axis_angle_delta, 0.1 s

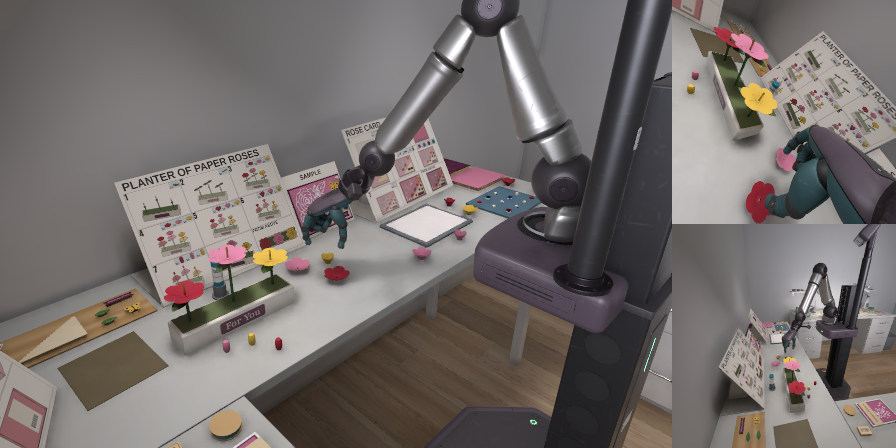R 467 265 118, 1 1 -100, 82 57 2, 41, tips 15 8 124, 15 86 125, 7 43 74, -10 40 66, -21 39 60. Base. Camera -281 906 645, 67 -60 -44, -68 -74 -2

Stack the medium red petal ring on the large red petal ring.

position: -0.2 -2.3 -4.9; rotation: -0.02 0.02 -1.00 3.0; gripper: 4.1; thumb: 0.0 0.0 0.0; index: 0.0 0.1 0.0; middle: 0.0 0.0 0.0; little: 0.0 0.0 0.0
base: 0.0 0.0 0.0
